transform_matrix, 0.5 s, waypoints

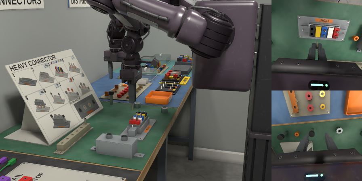R 522 -278 132, 0 0 -100, -100 0 0, 47. L 367 -20 110, 0 1 -100, 0 100 1, 7. Base. Camera 11 1108 464, 28 -92 -26, -96 -29 0
right matrix: -0.004 -1.000 0.001 0.522 -1.000 0.004 0.002 -0.278 -0.002 -0.001 -1.000 0.132; gripper: 0.047
left matrix: -1.000 0.002 0.000 0.367 0.002 1.000 0.006 -0.020 0.000 0.006 -1.000 0.110; gripper: 0.007
base: 0.000 0.000 0.000

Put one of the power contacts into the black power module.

right matrix: -0.004 -1.000 0.002 0.522 -1.000 0.004 0.001 -0.278 -0.001 -0.002 -1.000 0.132
left matrix: -1.000 0.003 -0.001 0.345 0.003 1.000 0.002 -0.040 0.001 0.002 -1.000 0.106; gripper: 0.000
